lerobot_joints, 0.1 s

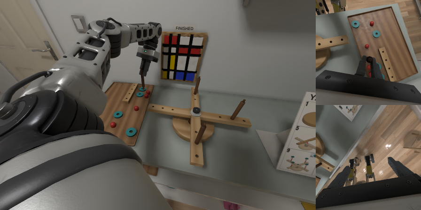R joints 115 50 -93 117 -68 97 -112, 363 -178 268, 0 0 -100, 0 -100 0, 110. L joints 110 55 -124 42 107 -115 -8, 401 541 207, -46 -8 -88, -17 99 0, 15. Torso joints 394. Base. Head 49 41. Camera 95 64 475, 49 57 -66, 76 -65 0
{"right_j1.pos": 114.8, "right_j2.pos": 49.6, "right_j3.pos": -92.7, "right_j4.pos": 116.8, "right_j5.pos": -68.3, "right_j6.pos": 97.1, "right_j7.pos": -111.9, "right_grip.pos": 100, "left_j1.pos": 109.9, "left_j2.pos": 55.1, "left_j3.pos": -123.7, "left_j4.pos": 42.2, "left_j5.pos": 106.7, "left_j6.pos": -114.9, "left_j7.pos": -7.6, "left_grip.pos": 13, "t1.pos": 393.7, "forward.pos": 0.0, "left.pos": 0.0, "turn_left.pos": 0.0, "pan.pos": 49.2, "tilt.pos": 41.3}

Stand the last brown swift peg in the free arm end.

{"right_j1.pos": 114.9, "right_j2.pos": 49.6, "right_j3.pos": -92.7, "right_j4.pos": 116.7, "right_j5.pos": -68.2, "right_j6.pos": 97.2, "right_j7.pos": -111.9, "right_grip.pos": 100, "left_j1.pos": 111.7, "left_j2.pos": 56.7, "left_j3.pos": -124.4, "left_j4.pos": 45.2, "left_j5.pos": 111.6, "left_j6.pos": -115.2, "left_j7.pos": 4.2, "left_grip.pos": 0, "t1.pos": 393.3, "forward.pos": 0.0, "left.pos": 0.0, "turn_left.pos": 0.0, "pan.pos": 49.2, "tilt.pos": 41.3}
